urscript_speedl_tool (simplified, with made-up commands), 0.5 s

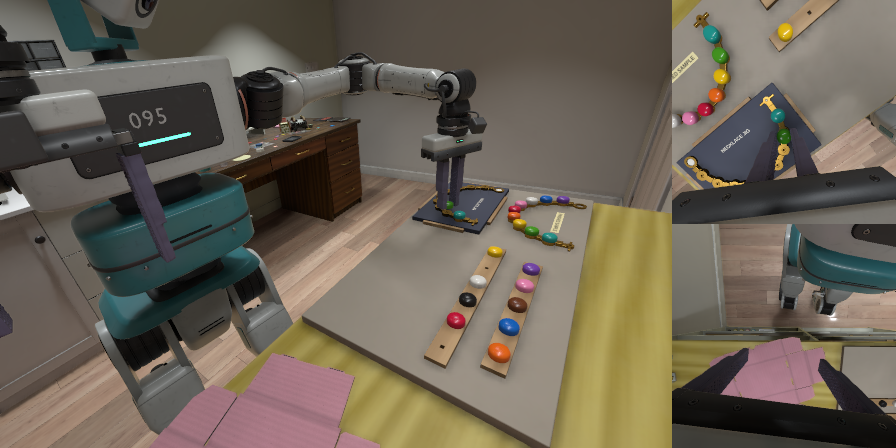R -260 168 250, 0 100 0, 72 0 69, 128. L 237 337 701, 0 100 0, -93 0 -37, 24. Base. Camera 1221, -5 47 88, 99 10 0

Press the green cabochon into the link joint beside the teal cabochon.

right: speedl(in_tool([0.000, 0.000, 0.000, 0.00, 0.00, 0.00]), a=5)
right: rq_move(0)
left: speedl(in_tool([0.000, 0.001, 0.017, 0.00, 0.00, 0.00]), a=5)
left: rq_move(255)
set_base([0.000, 0.000, 0.000])
